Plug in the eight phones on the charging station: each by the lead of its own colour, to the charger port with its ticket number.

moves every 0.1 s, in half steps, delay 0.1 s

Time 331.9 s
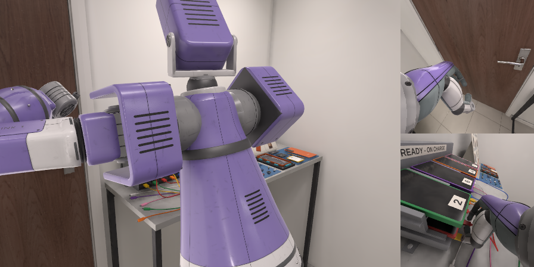C516 R450634536483596521581501559007t517532606i518563608m507543573r490541565e508598488 L390576446503594534600500491012t518472606i518434608m506456574r490460566e392543356

R513502486505494504500
hold
R503500499
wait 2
Rt501502500i500497500
R500500500500504500500t500505500i500495500
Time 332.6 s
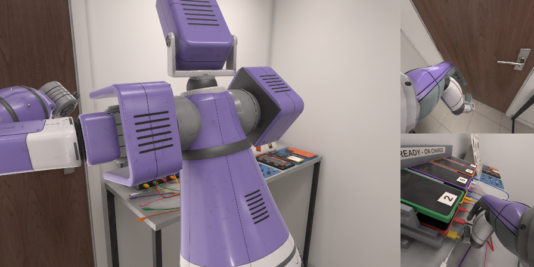C516 R452635535481596523579501561005t517533606i518562608m507544574r490541566e512601487 L390576446503594534600500491012t518472606i518434608m506456574r490460566e392543356

R497500501
R497500501500504500500t500503500i500495500
R497500501500506500500i500495500
R497500501500508500500i501495500
R495500502500508500500t500501500i500495500
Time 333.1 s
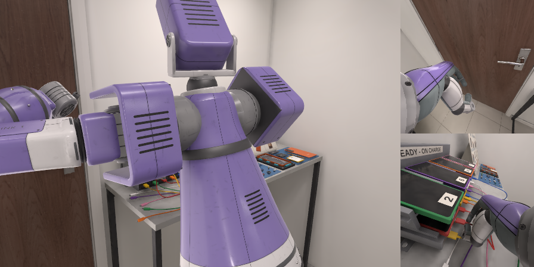C516 R451635535482596524583501556000t517537606i519554608m507544574r490541566e509600486 L390576446503594534600500491012t518472606i518434608m506456574r490460566e392543356

R494500504500508500500t500502500i501495499
R492500506500508500500t501503500i501495499
R489500507500508500500t501504500i501495498
R489498509502506501500t501504500
R488498511502504501500t501505500i501494498
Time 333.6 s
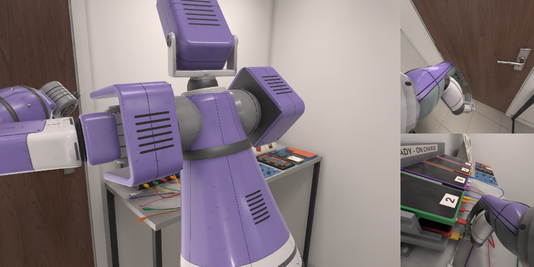C516 R450635535484596525586501550000t516539607i519553609m507544574r490541566e506598486 L390576446503594534600500491012t518472606i518434608m506456574r490460566e392543356

Rt501505500
Rt502505500
Rt502505499
Rt502506499
Ri501494497
R496500505499494502500t502501499i500498497
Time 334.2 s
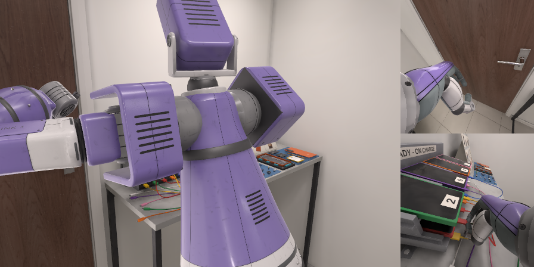C516 R450635535485595525587501549000t515542608i519554610m507544574r490541566e505598486 L390576446503594534600500491012t518472606i518434608m506456574r490460566e392543356

R501500503500488500500t502493499i499505498
R504500501500484500500t502488499i499509498
R505498498498486499500t502488501i499509499
R506498496498490499500t501491500
R504498499500494500500t501497499
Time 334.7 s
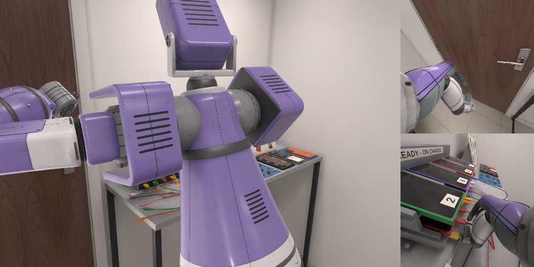C516 R451634535482596523581501559010t517529607i518564608m507544574r490541566e510600487 L390576446503594534600500491012t518472606i518434608m506456574r490460566e392543356

R502500501500496500500t500500499
hold
hold
hold
R503480492500498500500e499506491
R508462484500496500500e489526452
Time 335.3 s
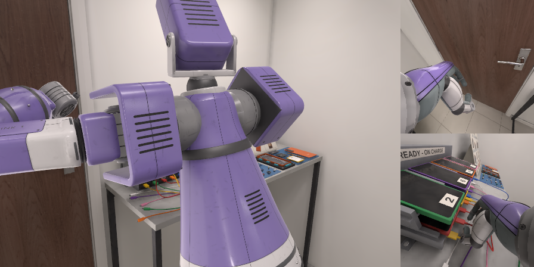C516 R452632535481596523580501561010t518530606i517565608m507544574r490541566e511601486 L390577446503594534600500491012t518472606i518434608m506456574r490460566e392543356

R518464466500486500500e502540433
R527476452499474497500e527542441
R526486450501468498500e541534461
R518496449501466498500
R511502449499466497500
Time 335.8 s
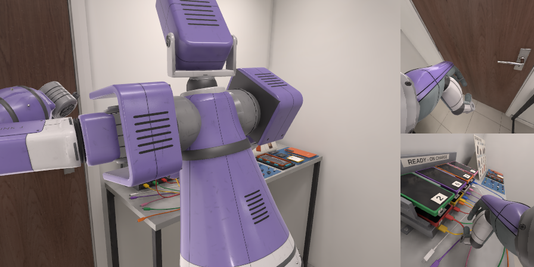C516 R456626524477596518566501575010t518530606i517565608m507544574r490541566e517610473 L390576446503594534600500491012t518472606i518434608m506456574r490460566e392544356

R507506449499466497500
R507508449499466497500
R504510451499464497500
R504512453499466497500
R504514453499466497500
